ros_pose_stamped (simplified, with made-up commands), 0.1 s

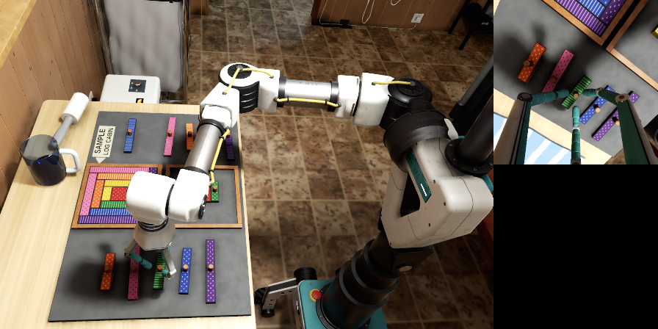R 611 34 55, 0 0 -100, -100 -8 0, 34, tips 0 -23 199, 20 12 200, -20 12 200. Base. Camera 530 456 953, -13 -63 -77, -99 7 11
pose: {position: {x: 0.6109, y: 0.0335, z: 0.0549}, orientation: {x: 0.736, y: -0.677, z: 0.001, w: 0.000}}
gripper: {position: 0.0338}
thumb: {thumb_x: 0.0000, thumb_y: -0.0230, thumb_z: 0.1993}
index: {index_x: 0.0201, index_y: 0.0116, index_z: 0.2001}
middle: {middle_x: -0.0203, middle_y: 0.0121, middle_z: 0.1995}
base: {forward: 0.0000, left: 0.0000, turn_left: 0.000}

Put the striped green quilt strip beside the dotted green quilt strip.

pose: {position: {x: 0.6110, y: 0.0330, z: 0.0488}, orientation: {x: 0.736, y: -0.677, z: 0.002, w: 0.001}}
gripper: {position: 0.0275}
thumb: {thumb_x: 0.0000, thumb_y: -0.0190, thumb_z: 0.1993}
index: {index_x: 0.0141, index_y: 0.0086, index_z: 0.1991}
middle: {middle_x: -0.0163, middle_y: 0.0091, middle_z: 0.1995}
base: {forward: 0.0000, left: -0.0001, turn_left: 0.000}
